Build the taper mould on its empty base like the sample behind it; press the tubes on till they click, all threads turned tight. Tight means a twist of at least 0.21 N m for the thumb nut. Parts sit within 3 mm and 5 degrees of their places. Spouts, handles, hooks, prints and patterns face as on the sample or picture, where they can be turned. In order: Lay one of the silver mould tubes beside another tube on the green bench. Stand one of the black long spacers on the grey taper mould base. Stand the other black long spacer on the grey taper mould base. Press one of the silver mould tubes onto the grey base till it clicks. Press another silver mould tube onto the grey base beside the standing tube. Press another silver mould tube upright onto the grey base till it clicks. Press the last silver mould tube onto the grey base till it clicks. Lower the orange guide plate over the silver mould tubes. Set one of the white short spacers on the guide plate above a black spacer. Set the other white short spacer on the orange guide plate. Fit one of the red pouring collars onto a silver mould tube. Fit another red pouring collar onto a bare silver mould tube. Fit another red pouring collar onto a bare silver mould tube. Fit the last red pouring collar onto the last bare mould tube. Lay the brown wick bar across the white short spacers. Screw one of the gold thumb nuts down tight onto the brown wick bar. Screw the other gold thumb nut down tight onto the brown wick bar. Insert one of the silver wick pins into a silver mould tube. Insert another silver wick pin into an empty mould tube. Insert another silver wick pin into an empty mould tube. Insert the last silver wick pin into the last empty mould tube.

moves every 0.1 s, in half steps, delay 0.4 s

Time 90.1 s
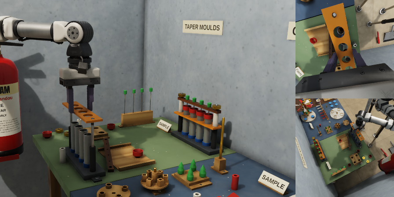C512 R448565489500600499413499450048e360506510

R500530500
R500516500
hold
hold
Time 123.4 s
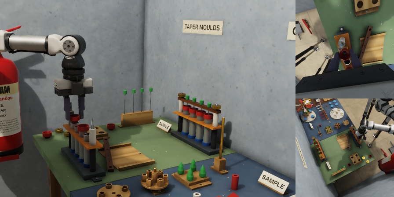C512 R441575502499600499587501550033e351515508

hold
hold
hold
R500500500500500500516
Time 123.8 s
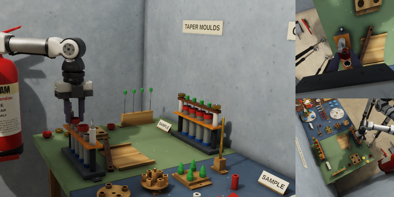C512 R441577502499600499587501550033e351516508

hold
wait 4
R500488502500500500506
R498464504
R486448518
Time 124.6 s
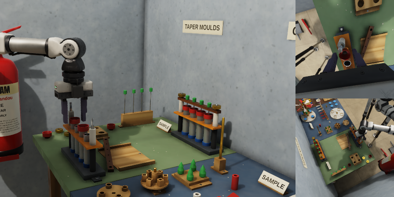C512 R441577502499600499587501550049e351516508

R467450540
R448470562
R438496575
R436518579
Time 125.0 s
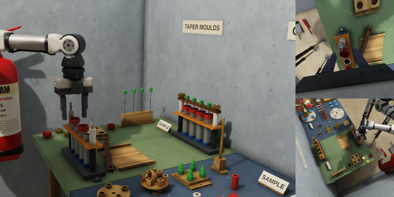C512 R440571504500600499587501549055e350513507

R436530577
R436540575
R439546573
R443554572
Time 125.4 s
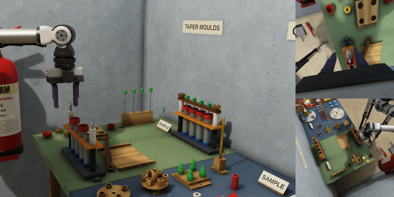C512 R428568518500600499587501550055e340515501

R446558566
R450562558
R460562547
R472558535
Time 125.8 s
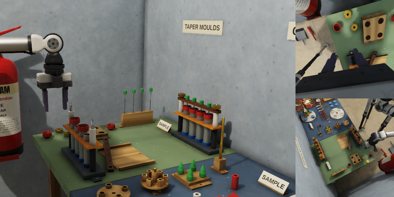C512 R416578533500600499587501550055e333521497

R483550522
R491536511
R498518504
hold
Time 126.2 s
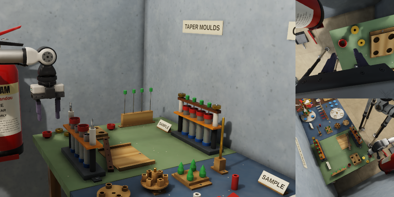C512 R407590542500600499587501549055e330528496

hold
hold
R498520500
R496540500
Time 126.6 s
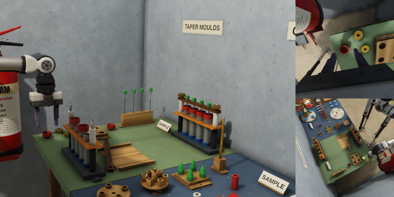C512 R406595544500600499587501549055e330530496

R496548500
R498538500
R500520500
hold
R500500500
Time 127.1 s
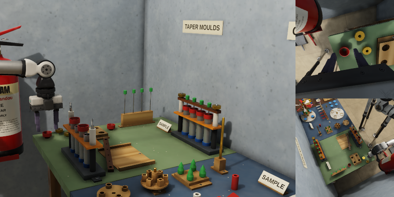C512 R405601544500600499587501549055e330533495

R500500500500502500468
hold
hold
hold
hold
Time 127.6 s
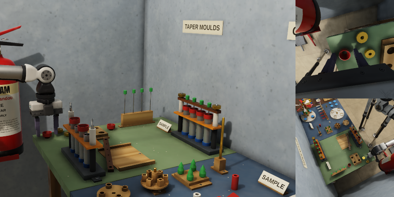C512 R405604544500600499587501549055e330534495

hold
hold
hold
hold
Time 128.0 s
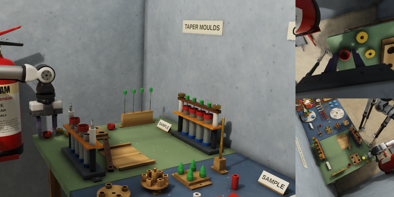C512 R405604544500600499587501549034e330534495

hold
R502472498
R504442497
R510416487
R519404476e502458500
R529400463e508456503
R538404452e511456505
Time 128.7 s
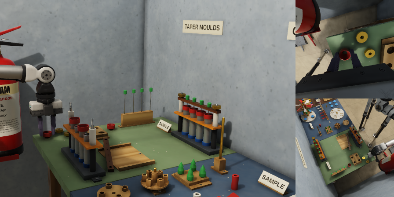C512 R406600544500600500587500549033e330531495

R543412443
R548418439
R553426434
R557432428
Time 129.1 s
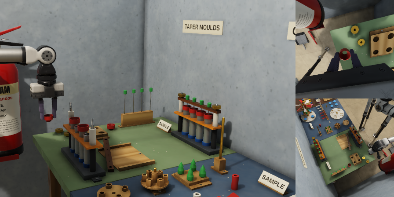C512 R410581538500600500587500549033e331522496

R562440425
R562448421
R565462417
R567476414
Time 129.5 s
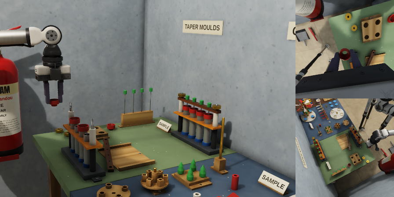C512 R420565526500600500587501549033e336513498

R567504416
R562532421
R548560441
R531572462
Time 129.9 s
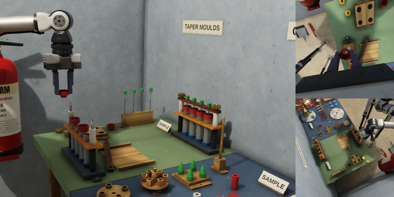C512 R433555509499600500587501549033e346505502

R514570482
R505556493
R502532498
hold
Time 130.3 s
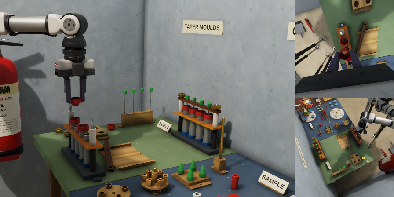C512 R444562495499600500587501549033e356505508

R500502500
hold
hold
hold
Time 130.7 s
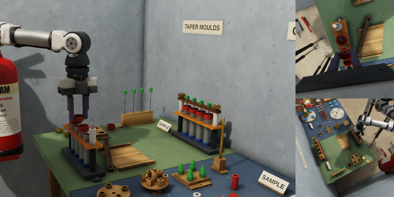C512 R446572493499600499587501549033e357508509

R500502500
R500506500
R500510500
R500512500
R500514500
R500514500
R500512500
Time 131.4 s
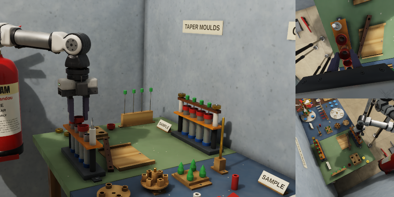C512 R446573493499600499587501549033e357509510

R500508500
hold
R500502500
hold
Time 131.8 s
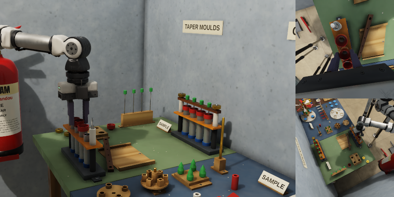C512 R446576493499600499587501549033e357510510

hold
R500502500500500500515
hold
hold
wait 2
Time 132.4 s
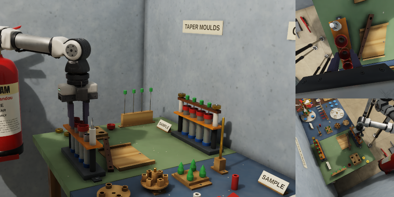C512 R446576493499600499587501549033e357510510

hold
R501484504500500500506
R502458512
R507448537
R515458570
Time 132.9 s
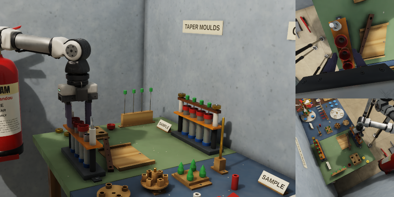C512 R446577493499600499587501549048e357510510

R524476600
R526494614
R526508616
R526516616
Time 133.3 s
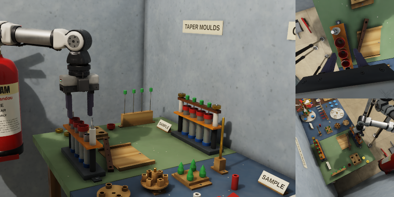C512 R447568501500600499587501549054e357508509

R526522614
R526528614
R526534612
R526538612
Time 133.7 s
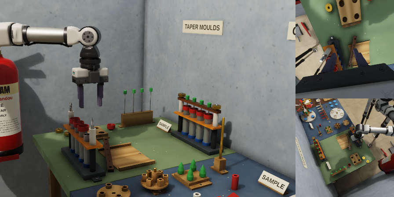C512 R452569524499600499587501549054e363511512

R527544608
R525550606
R522558597
R520562583
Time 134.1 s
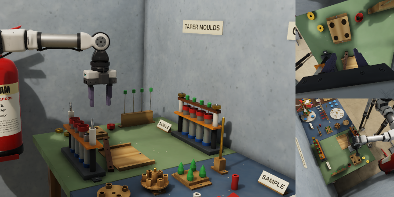C512 R457575547499600499587501549054e373516516

R516564562
R511560540
R505544521
hold
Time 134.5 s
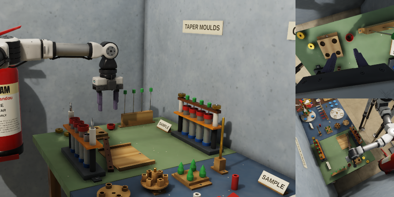C512 R461586567499600499587501549054e386523519

hold
hold
R500502500
hold
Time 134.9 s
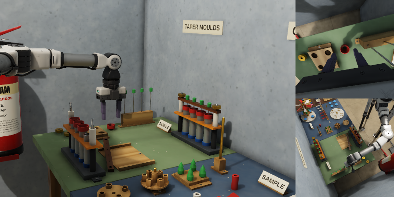C512 R463595572499600500587501549054e390528519

hold
hold
R500520500
R500540500
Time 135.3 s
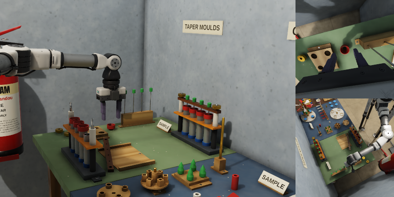C512 R463595572499600500587501549054e390528519

R500548500
R502538500
R502520500
R500508498
hold
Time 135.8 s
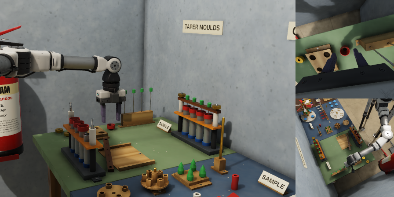C512 R463600572499600500587501549054e391531519

R500500500500498500468
hold
R500500500
hold
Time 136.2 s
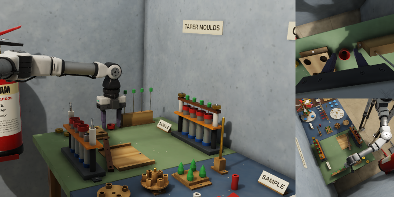C512 R463604572499600500587501549054e391533519

hold
hold
hold
hold
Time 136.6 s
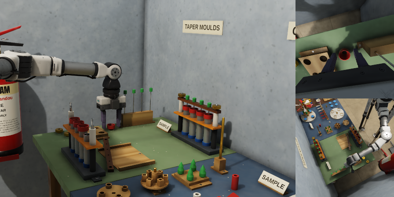C512 R463604572499600500587501549047e391533519

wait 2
R500472498
R499442494
R499414478
R497406457
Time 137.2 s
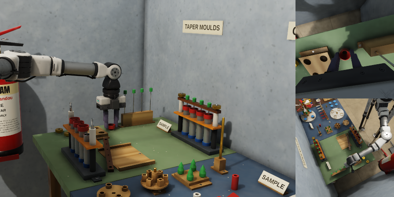C512 R463604572499600500587501549032e391533519

R494410433
R492420416
R492434404
R492444398
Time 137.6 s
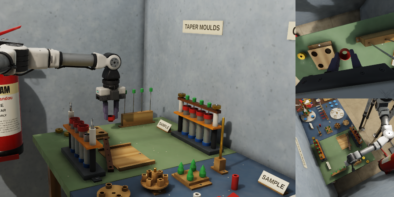C512 R463589568499600501587500550032e387525519

R491454392
R492460388
R492468386
R492474384
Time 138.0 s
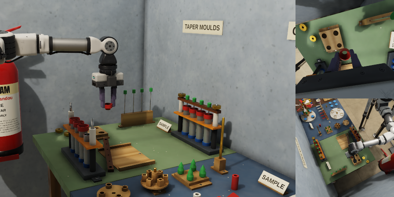C512 R461575549500600501587500550032e377515517

R490480384
R490484382
R492490382
R492494382
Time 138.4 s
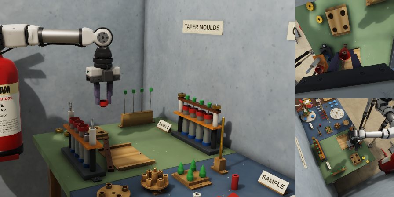C512 R460568526499600500587500550032e370509514

R492500382
R492506382
R493516392
R493522406
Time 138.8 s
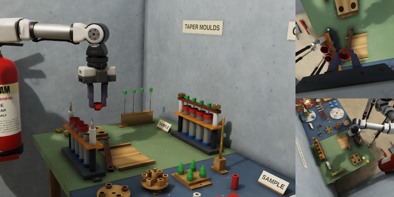C512 R458565503499600500587501550032e368505512

R494530431
R497534455
R498524480
R501510494
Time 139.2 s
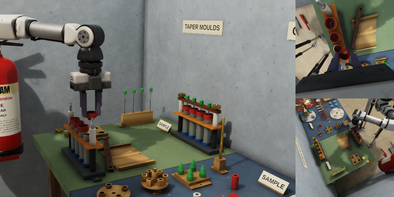C512 R456567481499600500587501550032e372503513

hold
hold
hold
R500502500
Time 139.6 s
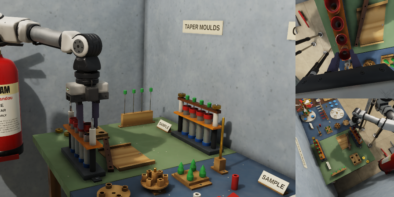C512 R456572475499600499587501550032e375504513

R500508500
R500512500
R500512500
R500512500
R500512500
R500512500
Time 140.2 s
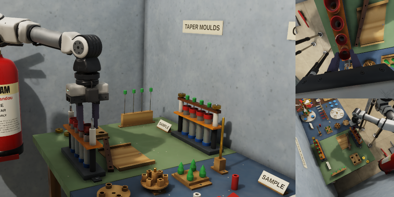C512 R456573475499600499587501550032e375504514

R500510500
hold
hold
hold
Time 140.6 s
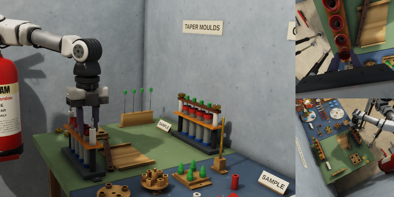C512 R456576475499600499587501550032e375505514

hold
R500500500500500500516
hold
hold
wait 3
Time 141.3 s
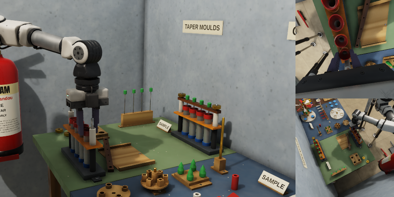C512 R456576475499600499587501550032e375505514

R502486502500502500479
R501460504500504500500
R509444523500508500500
R522448553500514500500
R535476577500518500500
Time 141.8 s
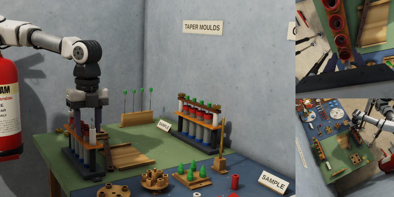C512 R456576475499600499587501550048e375505514

R540514588500520500500
R538550583500522500500
R532576570500522500500
R524588553500520500500
